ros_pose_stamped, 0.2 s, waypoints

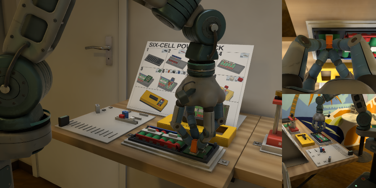R 322 -489 853, 10 -3 -99, 90 44 8, 11, tips 0 -19 157, 20 0 156, 0 11 153, -13 0 153. Base. Camera -248 -485 1095, 94 23 -24, 24 -97 2
pose: {position: {x: 0.3216, y: -0.4886, z: 0.8525}, orientation: {x: 0.529, y: 0.847, z: 0.014, w: 0.050}}
gripper: {position: 0.0110}
thumb: {thumb_x: 0.0000, thumb_y: -0.0189, thumb_z: 0.1566}
index: {index_x: 0.0205, index_y: 0.0000, index_z: 0.1564}
middle: {middle_x: 0.0000, middle_y: 0.0111, middle_z: 0.1525}
ring: {ring_x: -0.0129, ring_y: 0.0000, ring_z: 0.1529}
base: {forward: 0.0000, left: 0.0000, turn_left: 0.000}

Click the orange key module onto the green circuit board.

pose: {position: {x: 0.3243, y: -0.4894, z: 0.8514}, orientation: {x: 0.529, y: 0.847, z: 0.014, w: 0.050}}
gripper: {position: 0.0000}
thumb: {thumb_x: 0.0000, thumb_y: -0.0137, thumb_z: 0.1545}
index: {index_x: 0.0101, index_y: 0.0005, index_z: 0.1518}
middle: {middle_x: 0.0000, middle_y: 0.0099, middle_z: 0.1519}
ring: {ring_x: -0.0118, ring_y: 0.0000, ring_z: 0.1517}
